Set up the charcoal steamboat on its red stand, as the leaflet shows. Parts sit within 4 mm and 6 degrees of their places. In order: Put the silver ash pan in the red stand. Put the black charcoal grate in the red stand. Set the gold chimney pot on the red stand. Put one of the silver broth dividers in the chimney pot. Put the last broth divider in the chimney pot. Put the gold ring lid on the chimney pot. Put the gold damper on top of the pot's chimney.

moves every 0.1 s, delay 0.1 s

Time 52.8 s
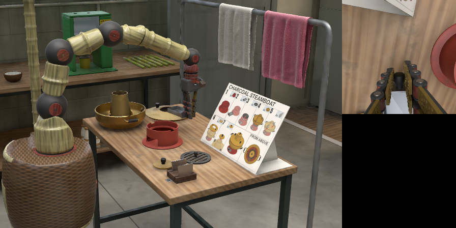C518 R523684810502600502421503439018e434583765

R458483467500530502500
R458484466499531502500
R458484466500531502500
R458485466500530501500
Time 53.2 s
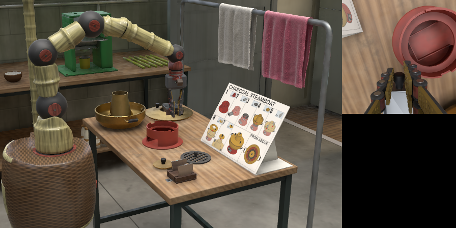C518 R505678796502600502402502479018e417572755

R458486465500530501500
R458488465500530502500
R459488465500530501500
R459490464499531501500
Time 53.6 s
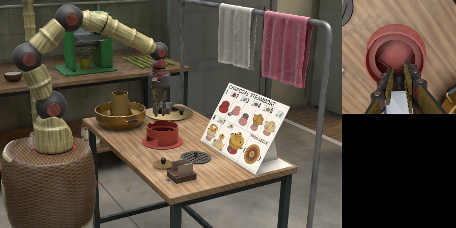C518 R487673781503600502403502524018e398564745

R458492464500531501500
R458495464500530501500
R458498464500528501500
R458502464500521502500
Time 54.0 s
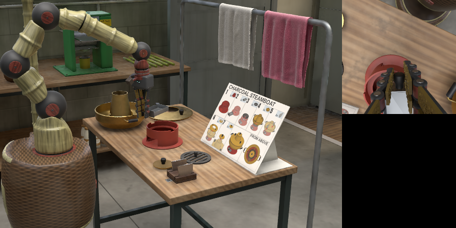C518 R469671766504600502423501564018e377562736

R459507464499512502500
R461515465499505501500
R465524468
R473534474
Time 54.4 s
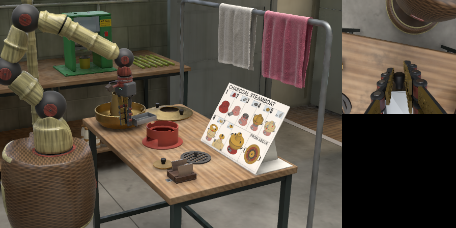C518 R452676751503600502434501575018e359563732

R481542480
R490543488
R497539495
R501529499
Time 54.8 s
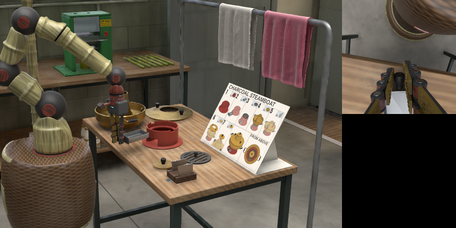C518 R445695744502600501434500575018e358566734

R502518500
R501508500
R499501499
hold
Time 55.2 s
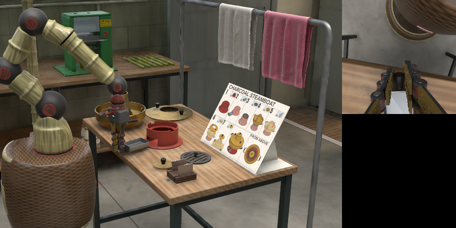C518 R446702744502600501434501575018e365567734

hold
hold
hold
R500499500
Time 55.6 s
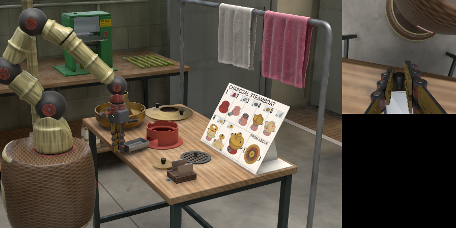C518 R446702744502600501434501575018e364567734

hold
hold
hold
R504500500
R509501501500500501500
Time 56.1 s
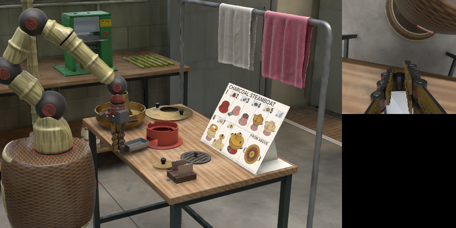C518 R446702744502600501434501575018e365567734

R512501506
R515500511
R517500514
R519499516
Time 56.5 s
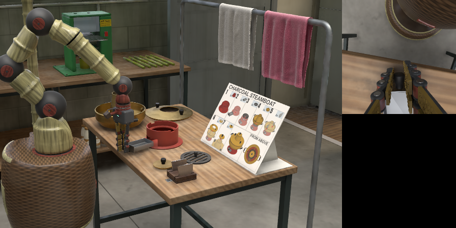C518 R451703747501600500434500575018e372567735

R520499517
R521499517
R521499517
R520498517
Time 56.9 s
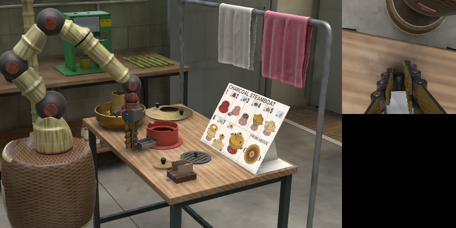C518 R460704755501600500434500575018e382568737

R519498516
R518498514
R514499510
R509500507
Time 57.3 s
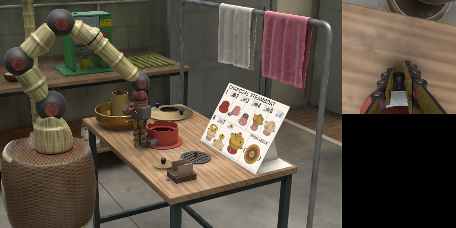C518 R469703763501600501434500575018e391568740

R506500505
R504499503
R502499501
hold
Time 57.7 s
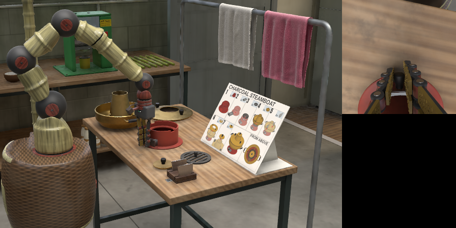C518 R473704766501600501434500575018e394569741

hold
R499499499500500500520
hold
hold
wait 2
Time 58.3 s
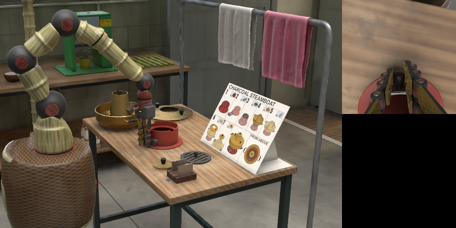C518 R473704766501600501434500575020e394569741

hold
hold
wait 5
R500497499
R500487499
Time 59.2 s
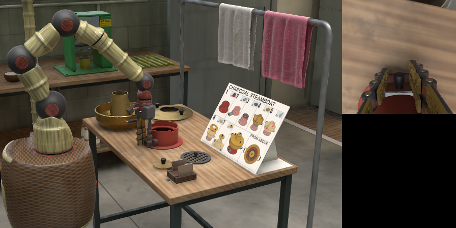C518 R473704766501600501434500575038e394569741

R500477496501500499500
R504474483503503496500e481496491
R510478469505506494500e480498490
R521483463507508492500e488499492
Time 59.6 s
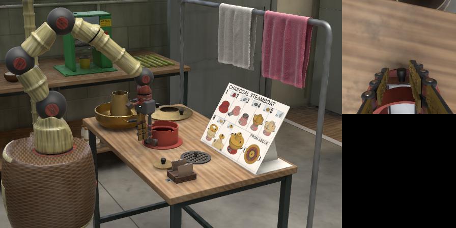C518 R474697763504600503436501576038e389567739

R531486464507509490500e498499494
R538490468507510489500
R542491471507510488500
R544493474506510488500
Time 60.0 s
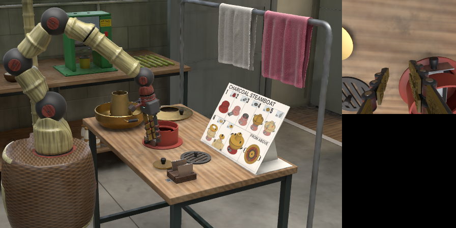C518 R489690746521597514448499585038e387567735

R545496478505510488500
R547499481505510487500
R546500483505509487500
R540502486504508489500
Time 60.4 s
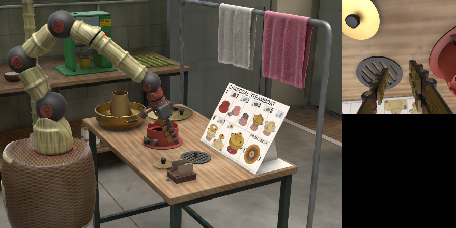C518 R507689738537591518459499591038e393570734

R533504490502507491500
R523506495501505493500
R514506498501503495500
R506503500
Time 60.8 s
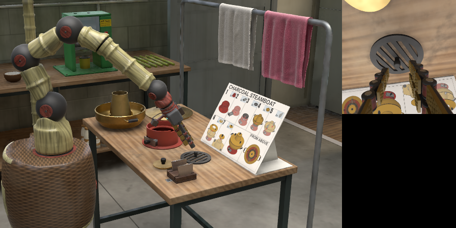C518 R522691733550585517468499595038e400575732

hold
hold
hold
hold
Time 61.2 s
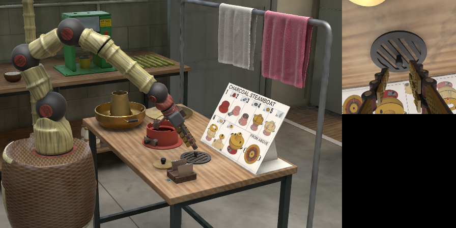C518 R523692733552584517469499595038e401576732

hold
R499499501
hold
R499498501
hold
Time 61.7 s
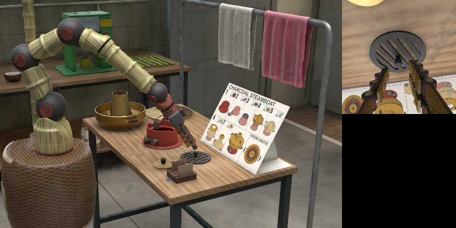C518 R523692733552584517469499595038e401576732

hold
hold
R500506500
R502514500499501500500
R504517501
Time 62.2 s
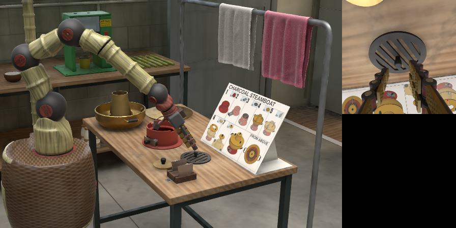C518 R524695733552584516470500595038e403577732

R505514501499500500500
R504510501
R503507501
hold
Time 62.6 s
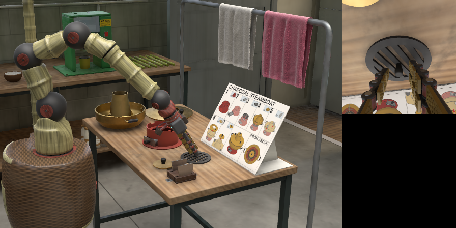C518 R526701734552584516470501595038e407580732

R500499500
hold
hold
R499499500500500500462
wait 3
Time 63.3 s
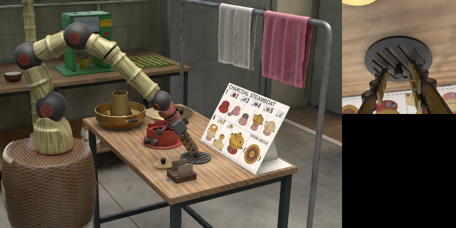C518 R526701734552584516470501595038e408580732

hold
hold
hold
hold
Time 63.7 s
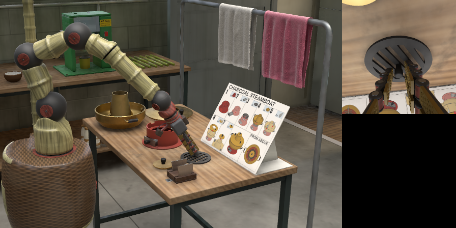C518 R526701734552584516470501595018e407580732

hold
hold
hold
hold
